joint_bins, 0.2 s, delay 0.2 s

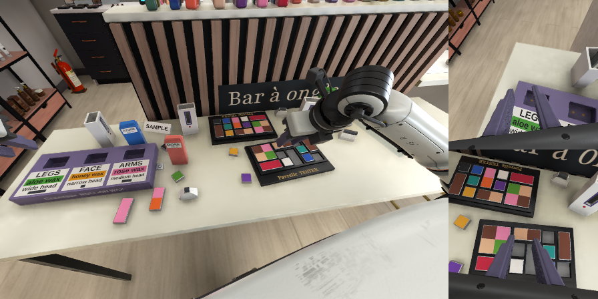R joints 20 63 -9 139 -124 102 55, 411 -332 69, 47 -8 -88, -17 -99 0, 35. L joints 104 63 -101 107 -116 69 61, 591 353 117, 60 12 -79, 20 -98 0, 35. Torso joints 263. Base. Camera 144 -28 430, 62 -24 -74, -35 -94 0

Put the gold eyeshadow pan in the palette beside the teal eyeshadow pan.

175 102 70 115 112 146 169 82 128 128 128 128 128 128 128 70 128 128 128 128
